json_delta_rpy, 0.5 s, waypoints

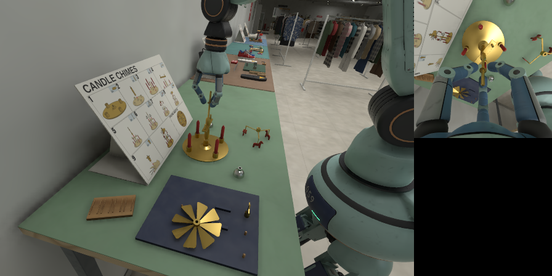R 406 -191 186, 1 0 -100, -99 12 -1, 22, tips 0 -19 146, 17 9 147, -16 10 146. Base. Camera 440 390 423, -5 -84 -55, -100 1 8

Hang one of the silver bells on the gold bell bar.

{"arm": {"position": {"x": -8.7, "y": -57.2, "z": -1.3}, "rotation": {"roll": 0.0, "pitch": 0.4, "yaw": 2.4}, "grip": 0.18, "thumb": {"thumb_x": 0.0, "thumb_y": -2.0, "thumb_z": 0.0}, "index": {"index_x": 2.0, "index_y": 2.0, "index_z": 0.0}, "middle": {"middle_x": -2.0, "middle_y": 1.0, "middle_z": 0.0}}, "base": {"forward": -0.1, "left": -0.1, "turn_left": 0.0}}
